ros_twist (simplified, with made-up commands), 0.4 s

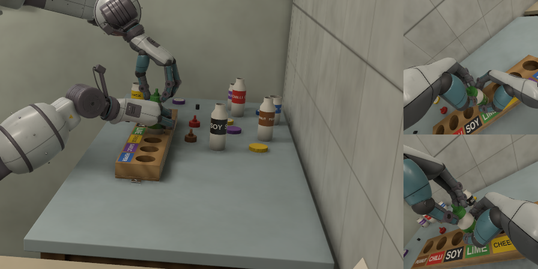R 613 190 81, 9 88 -47, 99 -10 0, 41, tips 22 26 153, 34 87 155, 8 88 155. L 610 193 154, 3 0 -100, -100 -2 -3, 28, tips 22 -34 153, 34 -82 154, 8 -82 154. Base. Camera 1040 -1432 554, -17 94 -29, 98 20 7

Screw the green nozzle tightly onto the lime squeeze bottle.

right_twist: {linear: {x: 0.000, y: 0.000, z: 0.000}, angular: {x: 0.00, y: 0.00, z: 0.00}}
right_gripper: {position: 0.027}
right_thumb: {thumb_x: 0.000, thumb_y: 0.000, thumb_z: 0.000}
right_index: {index_x: 0.000, index_y: 0.000, index_z: 0.000}
right_middle: {middle_x: 0.000, middle_y: 0.000, middle_z: 0.000}
left_twist: {linear: {x: -0.003, y: 0.004, z: -0.002}, angular: {x: -0.03, y: 0.01, z: -1.52}}
left_gripper: {position: 0.013}
left_thumb: {thumb_x: 0.000, thumb_y: 0.000, thumb_z: 0.000}
left_index: {index_x: 0.000, index_y: 0.000, index_z: 0.000}
left_middle: {middle_x: 0.000, middle_y: 0.000, middle_z: 0.000}
cmd_vel: {linear: {x: 0.000, y: 0.000}, angular: {z: 0.000}}
